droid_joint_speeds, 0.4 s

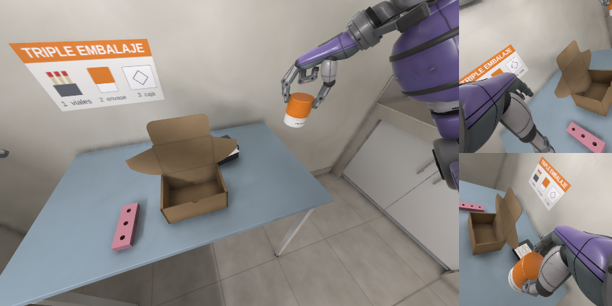R joints 81 64 -19 105 93 -98 -7, 445 -307 371, 3 0 -100, 75 66 2, 50, tips 16 14 125, 24 79 125, 7 80 126, -10 43 56. L joints 69 109 -38 122 121 -45 -14, 394 327 340, 18 -18 -97, -85 47 -24, 70, tips 15 11 123, 15 -105 124, 6 -44 75, -10 -40 66. Torso joints 482. Base. Camera 139 -24 529, 71 -22 -67, -29 -96 0

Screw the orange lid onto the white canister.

[-0.31, -0.27, 0.02, 0.26, 0.19, 0.26, -0.72, 0.63, 0.000, 0.000, 0.000, 0.000, 0.000, 0.000, 0.000, 0.000, 0.000, 0.000, 0.000, 0.000, -0.36, -0.65, 0.19, 0.00, -0.37, -0.05, 0.72, 0.35, 0.000, -0.010, 0.002, 0.000, 0.012, 0.003, 0.000, 0.000, 0.000, 0.000, 0.000, 0.000, 0.000, 0.000, 0.000, 0.000]
